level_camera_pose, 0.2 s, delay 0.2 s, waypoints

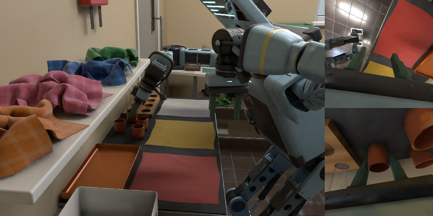R -136 452 1186, -50 86 0, -1 -1 -100, 47. L 174 310 788, 0 100 -1, -100 0 -7, 59. Base. Camera 498, 0 34 94, 100 1 0
R466613546450586500499499400047 L544578447500600499400500493059 B500500500

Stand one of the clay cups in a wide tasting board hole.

R466609547450586501499500400039
